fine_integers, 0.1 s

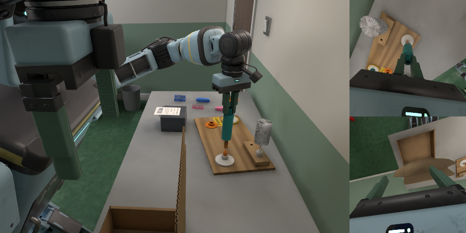R 353 -249 433, 0 0 -100, 0 100 0, 110. L 575 243 222, 0 -1 -100, -88 -47 0, 16. Base. Camera 470 -476 576, -9 88 -47, 100 9 -2
35330,-24878,43346,6,31396,20,11000,57517,24348,22169,26855,-16201,50,1588,0,0,0

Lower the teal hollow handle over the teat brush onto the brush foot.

35316,-24906,43339,7,31397,23,11000,57607,24410,21533,26841,-16226,50,47,-14,10,-1
